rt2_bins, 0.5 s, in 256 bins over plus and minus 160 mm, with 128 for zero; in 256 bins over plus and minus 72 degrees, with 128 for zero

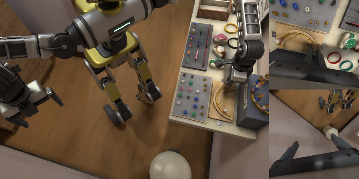R 252 -392 272, 0 0 -100, 0 100 0, 110. L 476 282 71, 0 0 -100, -63 78 0, 14. Base. Camera 627 -238 812, -43 20 -88, 56 82 -9

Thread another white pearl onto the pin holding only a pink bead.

0 128 128 128 128 128 128 0 128 128 117 128 128 128 188 128 128 128
